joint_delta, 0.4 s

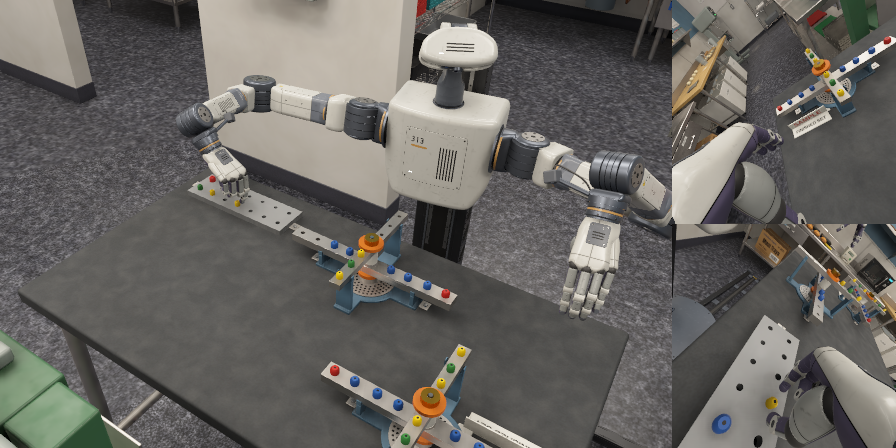R joints 104 97 -93 101 126 -89 -70, 373 -458 47, 1 2 -100, 23 97 2, 16, tips 16 25 124, 15 69 126, 7 43 74, -10 40 66, -21 39 59. L joints 96 64 -58 95 78 -95 27, 557 383 212, 0 0 -100, -100 0 0, 96, tips 15 12 123, 21 -106 124, 4 -106 125, -13 -107 122, -28 -104 102. Torso joints 544. Base. Camera 1465 308 971, -73 -32 -61, -41 91 2

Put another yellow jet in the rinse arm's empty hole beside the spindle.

R535503458501492503495499t500500500i500500500m500500500r500500500l500500499 L500499500499500500500500 B500500500
